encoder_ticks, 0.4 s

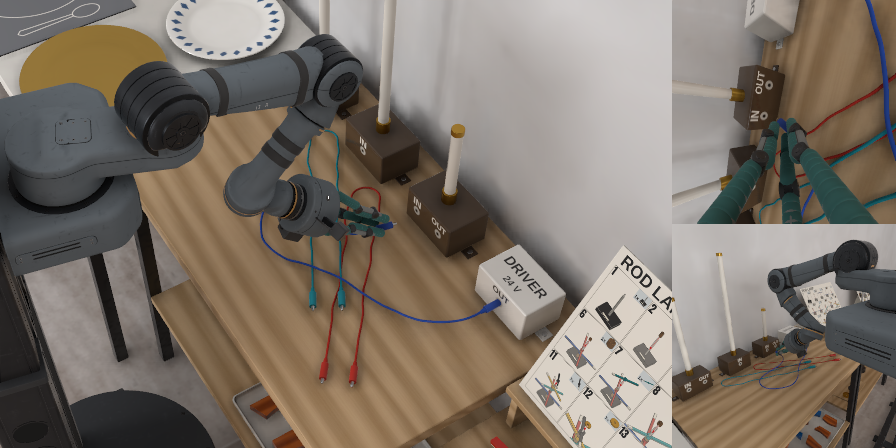R joints 11 -25 97 132 55 -124 -96, 571 5 58, 79 1 -62, -30 -87 -39, 15. Torso joints 893. Base. Camera 46 -1121 1523, 24 60 -76, 93 -36 1
2170,1762,3153,3548,2668,634,950,15,893,0,0,2048

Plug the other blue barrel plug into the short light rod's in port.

2265,1751,3124,3496,2451,739,746,0,893,0,0,2048
